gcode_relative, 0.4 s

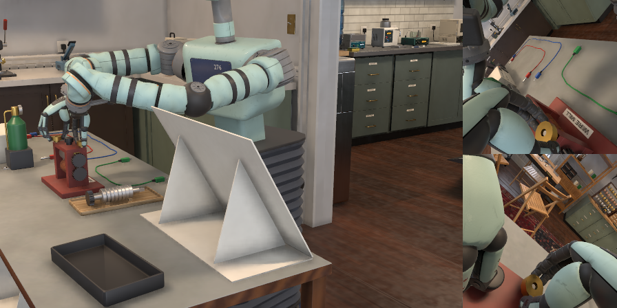R 576 -134 138, 0 0 -100, 93 -37 0, 24, tips 13 20 105, 17 57 106, 4 57 105. L 558 -26 138, 0 0 -100, 32 95 0, 24, tips 13 -21 105, 18 -58 105, 3 -58 105. Base. Camera 1356 1342 496, -68 -68 -25, -71 71 0

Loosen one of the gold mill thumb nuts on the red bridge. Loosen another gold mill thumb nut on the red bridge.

T1 G91 G1 X1.1 Y0.5 Z-0.2 A0.0 B0.5 C27.8 S5.7
T1 M100 (thumb) 2.3 20.9 -8.1
T1 M100 (index) 0.1 -11.6 -4.7
T1 M100 (middle) -0.5 -4.9 -2.2
T2 G91 G1 X0.6 Y-0.3 Z0.6 A0.6 B0.1 C28.2 S7.4
T2 M100 (thumb) 0.8 -10.4 -3.4
T2 M100 (index) -0.8 5.8 -1.8
T2 M100 (middle) 0.5 2.5 -0.9
